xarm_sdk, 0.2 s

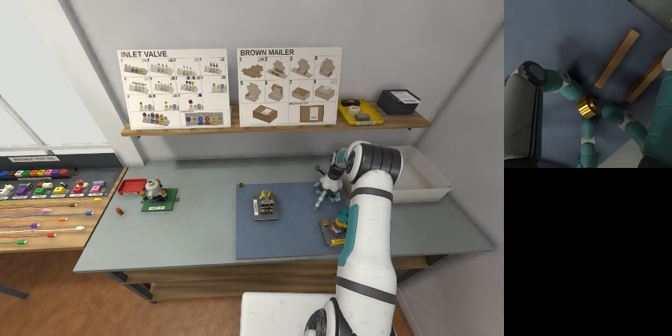R 673 -185 15, 0 0 -100, -36 -93 0, 32, tips 0 -24 132, 113 -36 129, 15 20 133, -14 20 132, -113 -36 129. Base. Camera 25 187 857, 71 1 -71, 2 -100 0
arm.set_servo_cartesian([673.3, -185.3, 15.0, 180.0, 0.1, -21.4])
arm.set_gripper_position(175)
arm.move_thumb(0.0, -24.0, 132.5)
arm.move_index(112.6, -36.4, 129.1)
arm.move_middle(14.5, 19.8, 132.9)
arm.move_ring(-14.0, 19.7, 132.3)
arm.move_little(-112.7, -36.4, 129.0)
base.move(0.0, 0.0, 0.0)

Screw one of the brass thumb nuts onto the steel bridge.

arm.set_gripper_position(75)
arm.move_thumb(0.0, -13.4, 132.5)
arm.move_index(112.4, -37.1, 129.4)
arm.move_middle(8.0, 11.2, 132.4)
arm.move_ring(-7.9, 11.0, 132.3)
arm.move_little(-112.8, -36.4, 128.9)
base.move(-0.1, 0.0, 0.0)
